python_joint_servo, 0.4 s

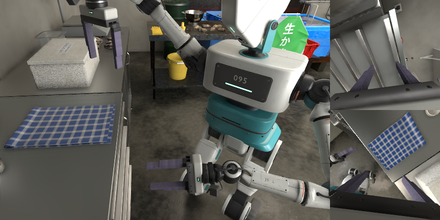R joints -21 140 37 71 133 -109 14, 427 -382 501, 0 0 -100, 0 -100 0, 128. L joints 47 32 -78 108 -15 -21 151, 513 -97 193, 60 -79 -14, -2 -19 98, 79. Torso joints 221. Camera 847 216 780, -64 -51 -57, -63 78 2
right.servo_j([-0.363, 2.436, 0.654, 1.233, 2.316, -1.894, 0.236])
right.gripper.move(0.128)
left.servo_j([0.818, 0.553, -1.356, 1.883, -0.267, -0.362, 2.637])
left.gripper.move(0.079)
torso.move(0.221)

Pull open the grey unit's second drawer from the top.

right.servo_j([-0.363, 2.434, 0.653, 1.235, 2.315, -1.893, 0.236])
left.servo_j([0.200, 0.147, -0.734, 1.531, -0.850, 0.161, 2.587])
left.gripper.move(0.075)
